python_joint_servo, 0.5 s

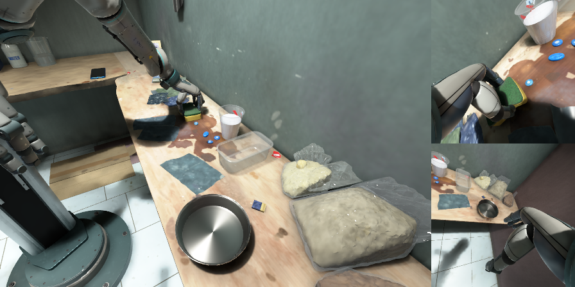R joints 166 3 32 114 -27 -24 36, 492 22 260, 0 0 -100, 91 42 0, 93, tips 15 -10 122, 21 103 119, 4 105 123, -13 105 119, -28 101 98. L joints 116 1 -51 119 -50 41 68, 368 549 23, 0 1 -100, -60 -80 -1, 46, tips 16 -14 122, 21 -76 123, 4 -74 123, -13 -70 120, -28 -70 108. Torso joints 711. Camera 823 6 422, -42 66 -62, 84 54 2
right.servo_j([2.896, 0.054, 0.553, 1.996, -0.479, -0.419, 0.634])
right.gripper.move(0.093)
right.move_thumb(0.015, -0.010, 0.122)
right.move_index(0.021, 0.103, 0.119)
right.move_middle(0.004, 0.105, 0.123)
right.move_ring(-0.013, 0.105, 0.119)
right.move_little(-0.028, 0.101, 0.098)
left.servo_j([2.027, 0.021, -0.881, 2.083, -0.869, 0.708, 1.184])
left.gripper.move(0.046)
left.move_thumb(0.016, -0.014, 0.122)
left.move_index(0.021, -0.076, 0.123)
left.move_middle(0.004, -0.074, 0.123)
left.move_ring(-0.013, -0.070, 0.120)
left.move_little(-0.028, -0.070, 0.108)
torso.move(0.711)

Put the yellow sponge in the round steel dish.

right.servo_j([2.894, 0.054, 0.553, 1.993, -0.479, -0.420, 0.634])
left.servo_j([2.036, 0.188, -0.877, 1.861, -1.003, 0.583, 1.290])
left.gripper.move(0.031)
left.move_thumb(0.015, -0.019, 0.122)
left.move_index(0.021, -0.074, 0.123)
left.move_middle(0.004, -0.071, 0.122)
left.move_ring(-0.013, -0.067, 0.119)
